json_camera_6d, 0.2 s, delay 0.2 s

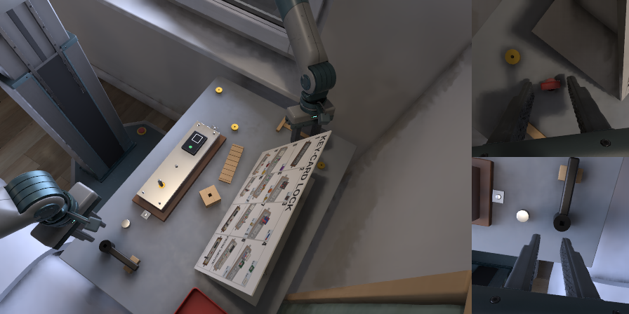R -354 184 720, -6 45 89, -51 75 -41, 30. L 212 -27 922, 2 66 75, -96 23 -18, 49. Base. Camera 852, 5 -45 -89
{"right": {"position": [-0.354, 0.184, 0.720], "rotation": [0.858, 0.477, -0.188, -0.510, 0.755, -0.412], "gripper": 0.030}, "left": {"position": [0.212, -0.027, 0.922], "rotation": [0.293, 0.714, -0.636, -0.956, 0.233, -0.178], "gripper": 0.049}, "base": [0.000, 0.000, 0.000]}

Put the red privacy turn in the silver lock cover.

{"right": {"position": [-0.354, 0.184, 0.720], "rotation": [0.858, 0.478, -0.188, -0.510, 0.755, -0.412], "gripper": 0.030}, "left": {"position": [0.212, -0.016, 0.943], "rotation": [0.317, 0.708, -0.631, -0.948, 0.256, -0.189], "gripper": 0.056}, "base": [0.000, 0.000, 0.000]}
